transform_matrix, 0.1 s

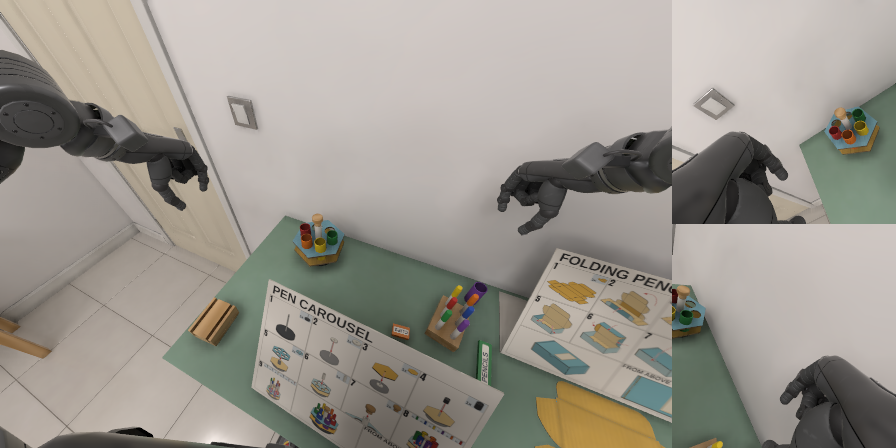R 403 -278 390, 0 2 -100, 97 24 0, 26, tips 15 19 124, 15 75 126, 7 44 74, -10 40 66, -21 39 59. L 398 305 402, 0 0 -100, -97 26 0, 25, tips 15 -19 124, 15 -75 125, 7 -43 74, -10 -40 66, -21 -39 59. Base. Head 5 46. Camera 70 7 688, 69 6 -72, 9 -100 0
right matrix: -0.239 0.971 0.000 0.403 0.971 0.239 0.017 -0.278 0.016 0.004 -1.000 0.390; gripper: 0.026; thumb: 0.015 0.019 0.124; index: 0.015 0.075 0.126; middle: 0.007 0.044 0.074; ring: -0.010 0.040 0.066; little: -0.021 0.039 0.059
left matrix: -0.261 -0.965 0.000 0.398 -0.965 0.261 0.000 0.305 0.000 0.000 -1.000 0.402; gripper: 0.025; thumb: 0.015 -0.019 0.124; index: 0.015 -0.075 0.125; middle: 0.007 -0.043 0.074; ring: -0.010 -0.040 0.066; little: -0.021 -0.039 0.059
base: 0.000 0.000 0.000
head: 0.088 0.803

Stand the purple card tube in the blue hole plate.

right matrix: -0.261 0.965 0.001 0.397 0.965 0.261 0.002 -0.298 0.002 0.002 -1.000 0.402; thumb: 0.015 0.018 0.124; middle: 0.007 0.044 0.073
left matrix: -0.261 -0.965 0.000 0.399 -0.965 0.261 0.000 0.305 0.000 0.000 -1.000 0.402; index: 0.015 -0.074 0.125; middle: 0.007 -0.043 0.073; ring: -0.010 -0.040 0.065
head: 0.088 0.802
